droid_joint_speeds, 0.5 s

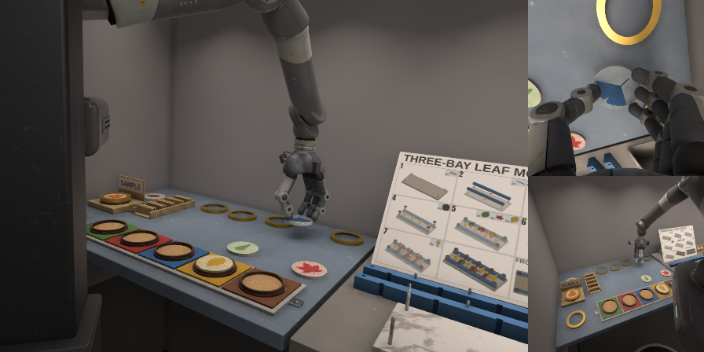R joints 84 65 32 78 -55 56 21, 347 -584 71, 0 -1 -100, 25 -97 1, 51, tips 0 -35 175, 30 30 177, 0 39 178, -30 33 177. Torso joints 920. Base. Camera -583 -176 358, 94 -30 -19, -29 -95 7

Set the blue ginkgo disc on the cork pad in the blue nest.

[0.20, -0.23, 0.14, 0.70, -0.25, -0.30, -0.80, 0.77, 0.000, 0.000, 0.000, 0.000, 0.000, 0.000, 0.000, 0.000, 0.000, 0.000, 0.000, 0.000, 0.001, 0.000, 0.000, 0.000]
